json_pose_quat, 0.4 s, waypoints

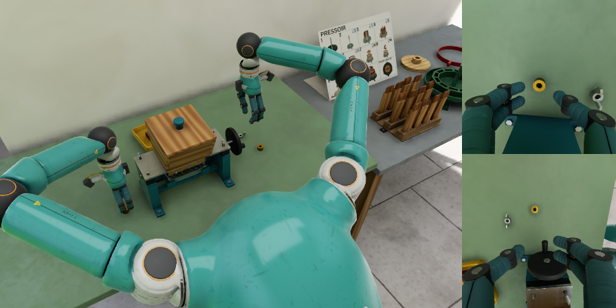R 510 -238 181, -6 0 -100, -100 0 6, 41, tips 0 -30 146, 12 29 147, -12 29 146. L 484 221 48, -7 0 -100, 100 -2 -7, 41, tips 0 30 146, 12 -28 147, -12 -28 147. Base. Camera -283 274 921, 62 -35 -70, -49 -87 -1
{"right": {"position": [0.510, -0.238, 0.181], "rotation": [0.024, 0.707, -0.706, -0.022], "gripper": 0.041, "thumb": [0.000, -0.030, 0.146], "index": [0.012, 0.029, 0.147], "middle": [-0.012, 0.029, 0.146]}, "left": {"position": [0.484, 0.221, 0.048], "rotation": [0.024, -0.714, -0.699, 0.026], "gripper": 0.041, "thumb": [0.000, 0.030, 0.146], "index": [0.012, -0.028, 0.147], "middle": [-0.012, -0.028, 0.147]}, "base": [0.000, 0.000, 0.000]}

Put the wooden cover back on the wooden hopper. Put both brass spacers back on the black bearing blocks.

{"right": {"position": [0.512, -0.285, 0.051], "rotation": [0.027, 0.707, -0.706, -0.023], "index": [0.012, 0.028, 0.147], "middle": [-0.012, 0.029, 0.147]}, "left": {"thumb": [0.000, 0.030, 0.145], "index": [0.012, -0.028, 0.146], "middle": [-0.012, -0.028, 0.146]}}
